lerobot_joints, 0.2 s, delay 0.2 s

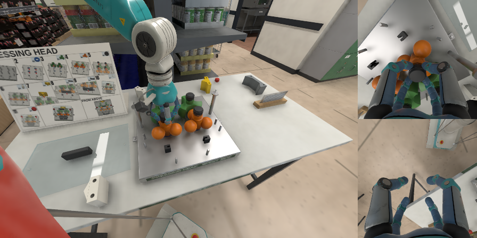R joints 42 70 -55 115 74 -82 1, 381 -340 1015, -1 1 -100, 63 78 0, 54, tips 0 -34 123, 34 0 123, 0 34 123, -34 0 123. L joints 77 51 -109 112 -108 54 -137, 365 219 940, 0 0 -100, -77 64 0, 28, tips 0 21 122, 21 0 122, 0 -20 123, -21 0 122. Torso joints 621. Base. Head 30 46. Camera 146 40 1216, 60 35 -72, 50 -87 0
{"right_j1.pos": 41.8, "right_j2.pos": 70.2, "right_j3.pos": -54.8, "right_j4.pos": 115.2, "right_j5.pos": 74.1, "right_j6.pos": -81.9, "right_j7.pos": 0.8, "right_grip.pos": 43, "right_thumb_x.pos": 0.0, "right_thumb_y.pos": -33.7, "right_thumb_z.pos": 122.8, "right_index_x.pos": 33.7, "right_index_y.pos": 0.0, "right_index_z.pos": 122.8, "right_middle_x.pos": 0.0, "right_middle_y.pos": 33.6, "right_middle_z.pos": 123.0, "right_ring_x.pos": -33.6, "right_ring_y.pos": 0.0, "right_ring_z.pos": 123.2, "left_j1.pos": 77.4, "left_j2.pos": 50.7, "left_j3.pos": -108.6, "left_j4.pos": 112.0, "left_j5.pos": -108.3, "left_j6.pos": 53.9, "left_j7.pos": -136.8, "left_grip.pos": 22, "left_thumb_x.pos": 0.0, "left_thumb_y.pos": 21.0, "left_thumb_z.pos": 122.4, "left_index_x.pos": 20.9, "left_index_y.pos": 0.0, "left_index_z.pos": 122.5, "left_middle_x.pos": 0.0, "left_middle_y.pos": -20.4, "left_middle_z.pos": 122.6, "left_ring_x.pos": -20.6, "left_ring_y.pos": 0.0, "left_ring_z.pos": 122.1, "t1.pos": 620.8, "forward.pos": 0.0, "left.pos": 0.0, "turn_left.pos": 0.0, "pan.pos": 29.9, "tilt.pos": 45.9}

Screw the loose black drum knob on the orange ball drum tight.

{"right_j1.pos": 41.7, "right_j2.pos": 70.2, "right_j3.pos": -54.8, "right_j4.pos": 115.1, "right_j5.pos": 74.1, "right_j6.pos": -81.9, "right_j7.pos": 0.7, "right_grip.pos": 42, "right_thumb_x.pos": 0.0, "right_thumb_y.pos": -33.1, "right_thumb_z.pos": 122.8, "right_index_x.pos": 33.2, "right_index_y.pos": 0.0, "right_index_z.pos": 122.6, "right_middle_x.pos": 0.0, "right_middle_y.pos": 33.3, "right_middle_z.pos": 123.0, "right_ring_x.pos": -33.3, "right_ring_y.pos": 0.0, "right_ring_z.pos": 123.2, "left_j1.pos": 77.0, "left_j2.pos": 50.7, "left_j3.pos": -108.0, "left_j4.pos": 112.1, "left_j5.pos": -108.6, "left_j6.pos": 54.1, "left_j7.pos": -130.7, "left_grip.pos": 22, "left_thumb_x.pos": 0.0, "left_thumb_y.pos": 22.1, "left_thumb_z.pos": 122.5, "left_index_x.pos": 21.0, "left_index_y.pos": 0.0, "left_index_z.pos": 122.5, "left_middle_x.pos": 0.0, "left_middle_y.pos": -20.4, "left_middle_z.pos": 122.6, "left_ring_x.pos": -20.6, "left_ring_y.pos": 0.0, "left_ring_z.pos": 122.2, "t1.pos": 621.0, "forward.pos": 0.0, "left.pos": 0.0, "turn_left.pos": 0.0, "pan.pos": 29.8, "tilt.pos": 45.9}
